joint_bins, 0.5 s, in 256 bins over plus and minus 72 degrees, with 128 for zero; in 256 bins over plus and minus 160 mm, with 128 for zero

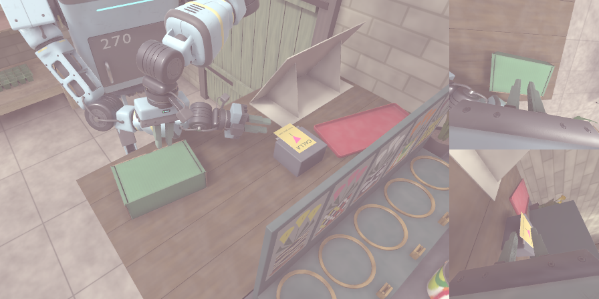R joints 49 -12 -53 72 40 -24 -110, 491 268 96, 42 88 -23, 16 18 97, 28. L joints 122 1 -104 69 -70 75 -116, 526 -68 222, 0 -13 -99, -2 -99 13, 15. Torso joints 460. Base. Camera 1048 -187 736, -60 33 -73, 49 87 0

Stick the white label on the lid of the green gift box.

139 132 110 121 123 141 151 66 128 128 128 128 128 128 128 35 128 128 128 128
